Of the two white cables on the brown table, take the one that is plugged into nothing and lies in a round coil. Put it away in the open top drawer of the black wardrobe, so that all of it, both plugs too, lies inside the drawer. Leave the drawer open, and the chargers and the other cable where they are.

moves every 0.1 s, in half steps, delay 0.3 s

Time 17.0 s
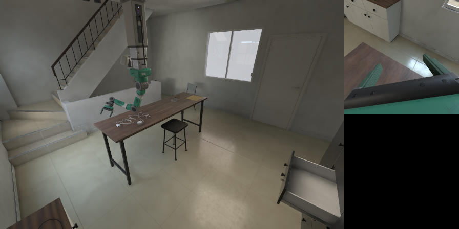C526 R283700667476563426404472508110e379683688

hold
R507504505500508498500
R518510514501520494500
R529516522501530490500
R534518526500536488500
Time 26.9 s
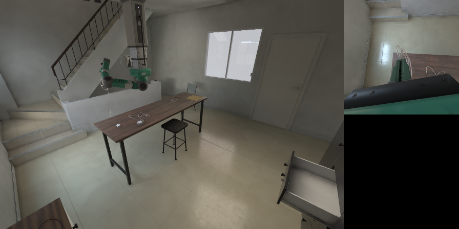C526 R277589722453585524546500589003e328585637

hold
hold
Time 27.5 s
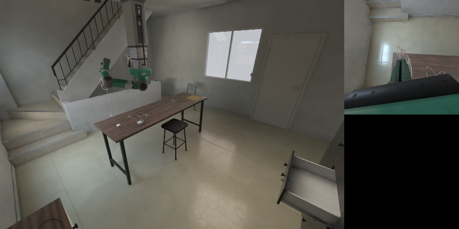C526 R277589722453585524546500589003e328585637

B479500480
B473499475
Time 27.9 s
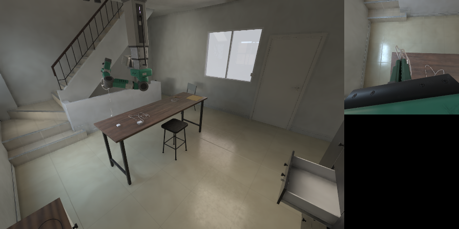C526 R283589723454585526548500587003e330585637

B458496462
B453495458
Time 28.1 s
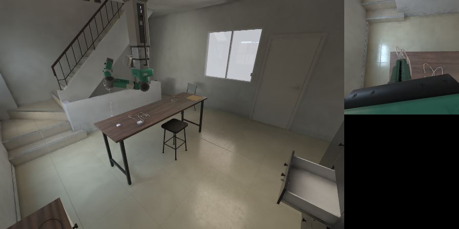C526 R292589724455585528553500585003e336585636

B449493454
B444490451
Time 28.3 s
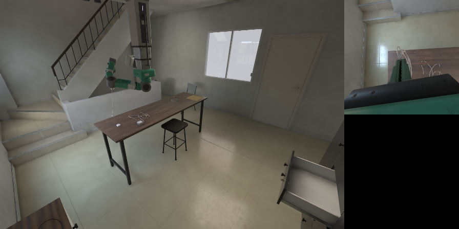C526 R299589725456585530556500583003e338585635

B440487448
B438484446
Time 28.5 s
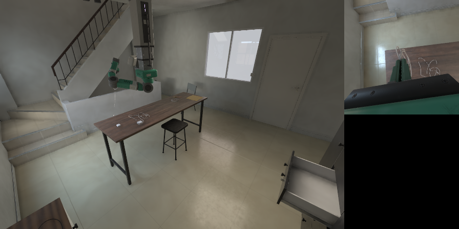C526 R312589725458585532561500579003e344585634

B436481443
B433478441
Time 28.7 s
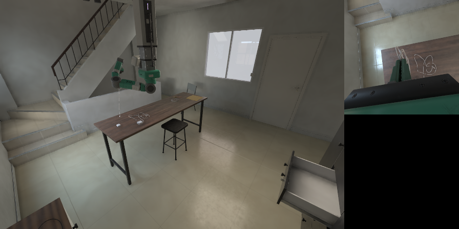C526 R331589726462585536568500573003e357585631

B431474439
B432469439
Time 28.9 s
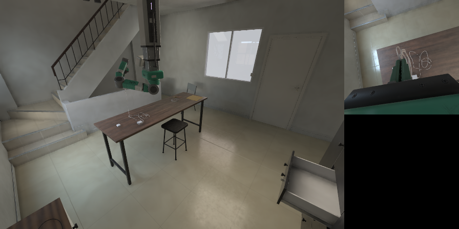C526 R349589725465585539574500567003e367585629

B432466438
B434464439
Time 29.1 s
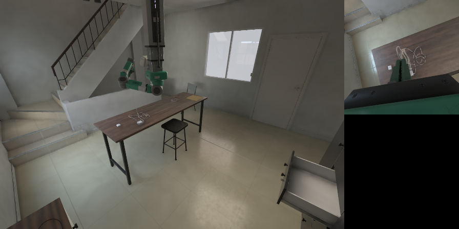C526 R369589724468585542580500560003e378585626

B435460438
B438457438
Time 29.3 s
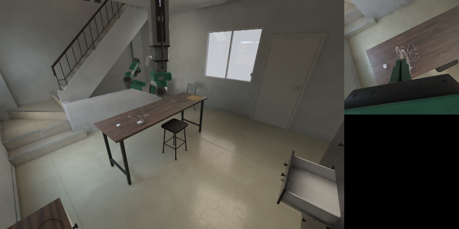C526 R392589721472585545585500553003e391585623

B441456439
B445456441
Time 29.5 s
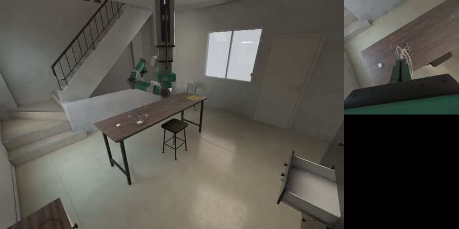C526 R408589719475585547588500547003e398585621

B449455443
B454455445
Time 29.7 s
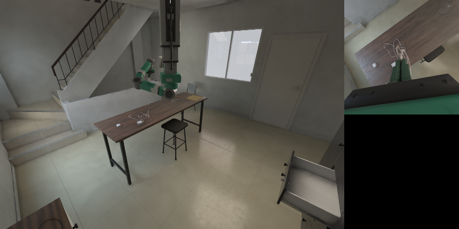C526 R437589713481585549593500536003e419585617

B459456449
B464458452
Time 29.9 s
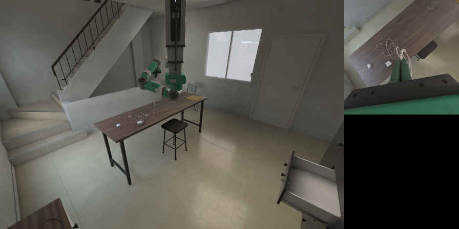C526 R459589708485585551596500528003e433585613

B468460456
B472463459
